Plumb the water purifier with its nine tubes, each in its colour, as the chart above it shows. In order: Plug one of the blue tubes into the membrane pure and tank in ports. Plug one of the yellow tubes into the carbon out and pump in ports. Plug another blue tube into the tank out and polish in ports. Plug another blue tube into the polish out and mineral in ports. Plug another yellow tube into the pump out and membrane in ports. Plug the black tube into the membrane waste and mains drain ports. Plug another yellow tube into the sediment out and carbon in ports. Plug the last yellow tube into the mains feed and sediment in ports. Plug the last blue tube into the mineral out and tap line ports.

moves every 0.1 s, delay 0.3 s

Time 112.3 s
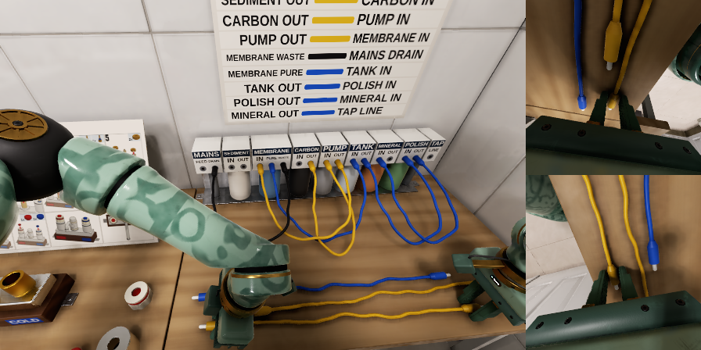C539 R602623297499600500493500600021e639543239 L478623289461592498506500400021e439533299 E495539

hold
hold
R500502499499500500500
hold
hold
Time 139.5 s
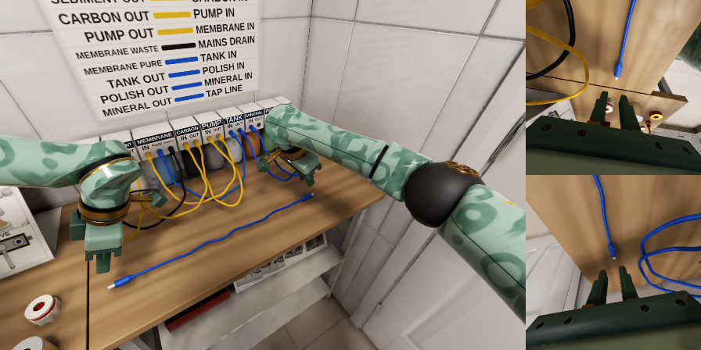C539 R530606371537590523447500585021e562558307 L423607309465592482548501412021e393522280 E495539

R497498501 L503499502500500500500
hold
hold
hold
R500501499502500497500 L501501499
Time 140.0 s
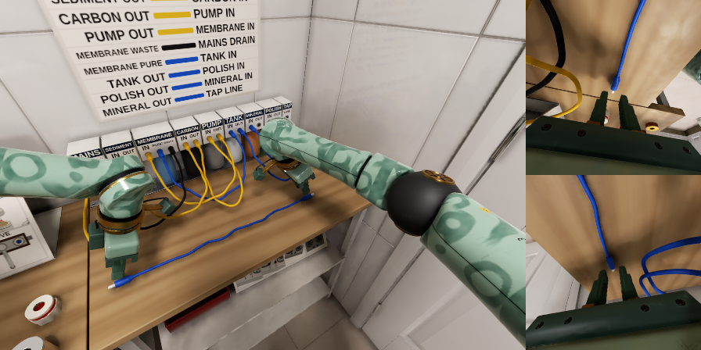C539 R528610373537590522449500586021e557559307 L426611310466592480551500414021e395524282 E495539

R500504499503500495500 L502503500
R501506498504500493500 L503506501
R502507498505500491500 L503508501
R503510499506499490500 L502511500
R503512499505499491500 L500513499
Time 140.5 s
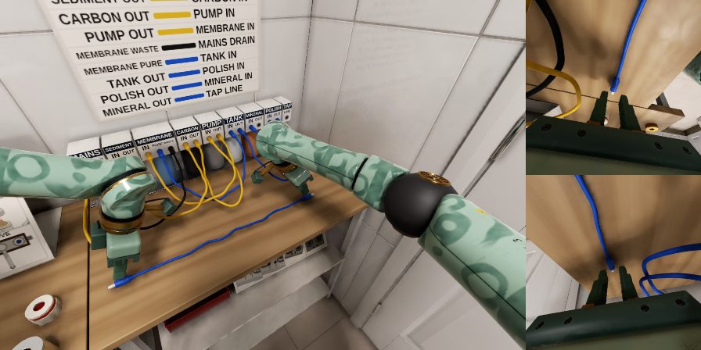C539 R528612372543587525449500586021e556560307 L427613310466592480551500414021e395525283 E495539

R505512501504500493500 L499515499
R507512502503500494500 L498516498
R506510502502499496500 L498513498
R504506501 L498508498
R502502501501500500500 L498504499
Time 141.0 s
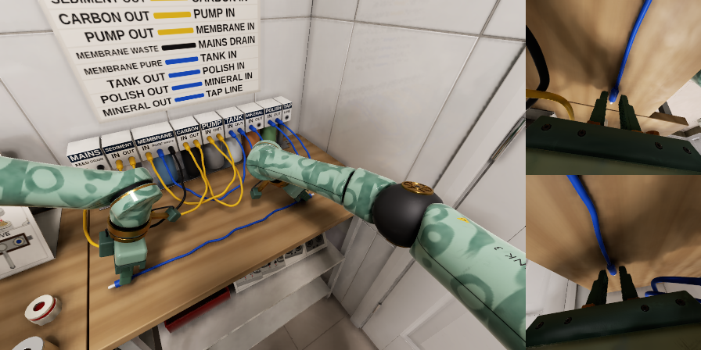C539 R530618373554577532449500586021e553564305 L427620310466592480551500414021e396530285 E495539

L499501499
R500500499 L500500499500499500500
R500500499
L500501499
R500500500500500500479 L500501499500500500479
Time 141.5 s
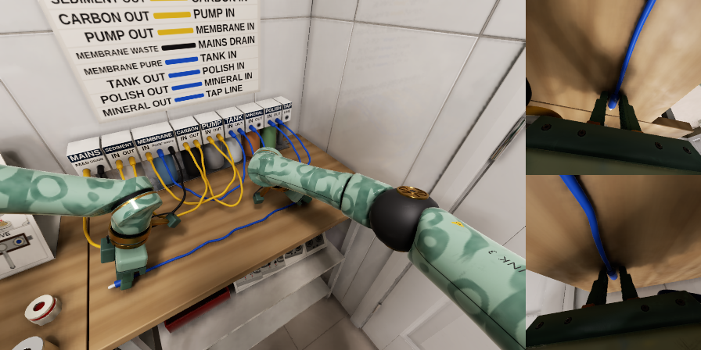C539 R531620373555576533448500586022e553565305 L426622310466592480551500414021e396531285 E495539

hold
hold
hold
hold
hold
R500487499500499500500 L500487501501501500500
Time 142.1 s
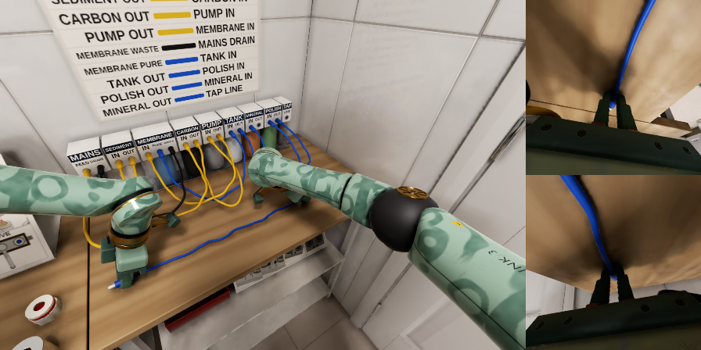C539 R531620373555576534448500586014e552565305 L426622310466592480551500414013e396531285 E495539

R498473498500498500500 L501472501501502500500
R498457497500496500500 L504455501501504500500
R498451495499494500500 L505448500501507501500
R499451494499489500500 L506449500503512502500
R499456492499485500500 L507454500504516502500
R496456492500482500500 L509455503504518502500
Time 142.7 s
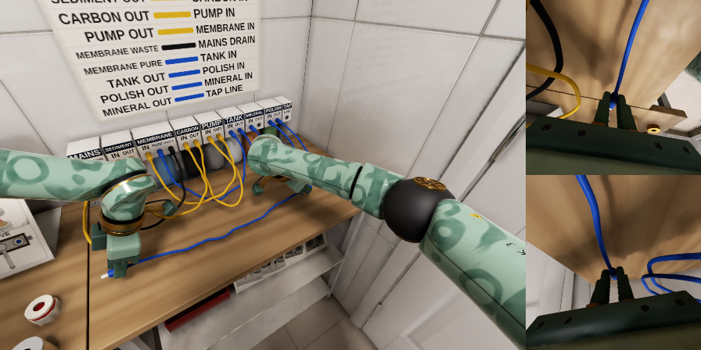C539 R530605372553576537443500582014e559560307 L427607310465592484546502411013e395521281 E495539

R492454494500482500500 L511454507505518502500
R486455496499481500500 L513456512505519502500
R481460498499481500500 L516461517505519501500
R477472501500483500500 L518472523505517501500
R475485504500485500500 L517484526505515500500
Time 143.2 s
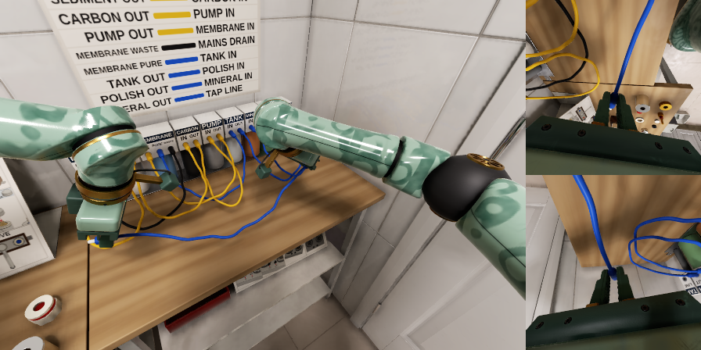C539 R527582369539576551421500561014e570551308 L432583313460592504516511402013e397505275 E495539

R477495505500489500500 L515494524504512500500
R482499504501493500500 L511499518503508500500
R490500501501496500500 L506501509502504500500
hold
hold
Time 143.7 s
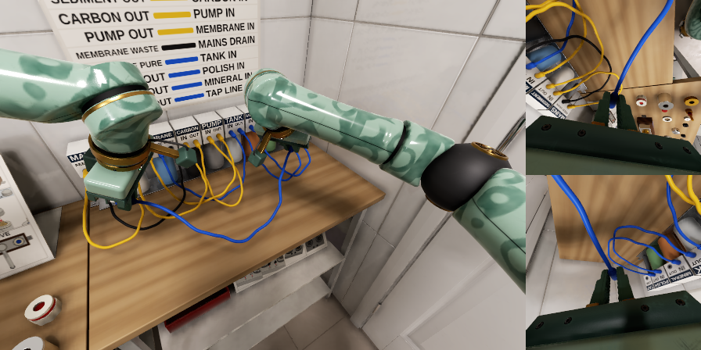C539 R516574370527576559409501541014e566549309 L440575325462591519492517402013e403501277 E495539

hold
L500499500
hold
hold
R501499499
hold
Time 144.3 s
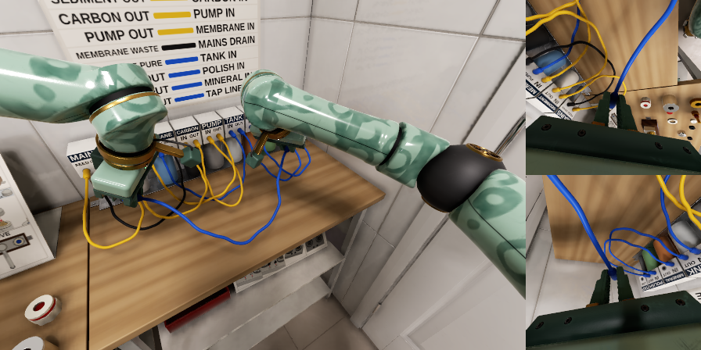C539 R515574370526576559408500540014e566549309 L440576326463591520491518402013e404501277 E495539

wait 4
B502499500
B505499500
B508498500
B511498500
B513497500
R500500500 B515497500
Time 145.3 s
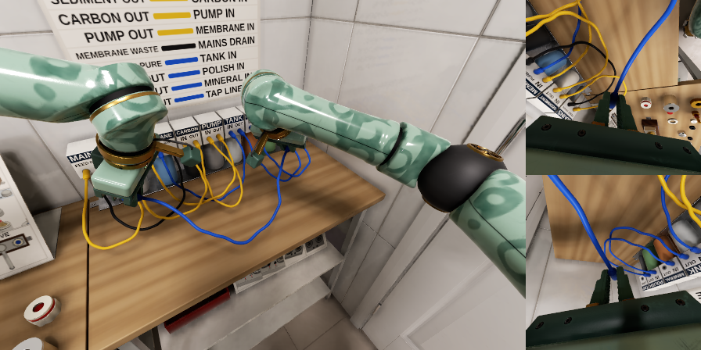C539 R515574370526576560408500540014e566549309 L440576326463591520491518402013e404501278 E495539

B517496500
B518496500
B520495500
B521495500
B522495500
